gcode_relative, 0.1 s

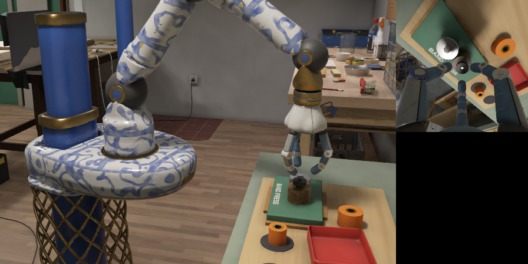R 542 24 119, 0 0 -100, 60 -80 0, 41, tips 0 -30 146, 23 14 146, -24 14 146. Base. Camera 805 -899 502, -48 82 -31, 86 50 0

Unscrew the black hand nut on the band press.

G91 G1 X0.0 Y0.0 Z0.0 A0.0 B0.0 C0.0 S47.0
M100 (thumb) 0.0 1.1 -0.7
M100 (index) -0.1 -0.5 -1.1
M100 (middle) 1.2 -0.5 -1.1
